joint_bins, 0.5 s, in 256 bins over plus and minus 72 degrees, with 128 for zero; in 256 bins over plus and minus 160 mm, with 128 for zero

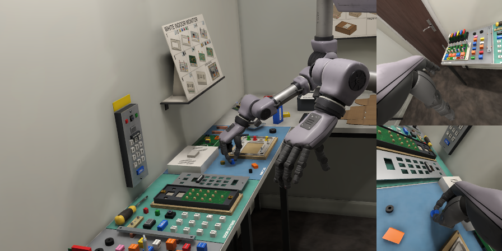R joints -5 2 76 -6 -34 14, 427 -300 31, 0 1 -100, 99 -15 0, 1, tips 15 34 124, 21 56 126, 5 44 70, -11 40 62, -27 38 56. L joints 22 23 85 23 -71 -2, 593 425 283, 0 0 -100, -100 0 0, 96, tips 15 12 123, 26 -105 124, 5 -106 125, -16 -106 122, -40 -102 103. Torso joints 735. Base. Camera 1113 1197 706, -31 -90 -30, -93 36 -11

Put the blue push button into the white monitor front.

106 140 151 134 127 138 0 128 128 128 128 128 128 128 128 125 128 129 126 128 128 126 128 128 128 128 128 128 255 128 128 128 128 128 128 128 128 128 128 128 128 128 128 128 128 128 128 128
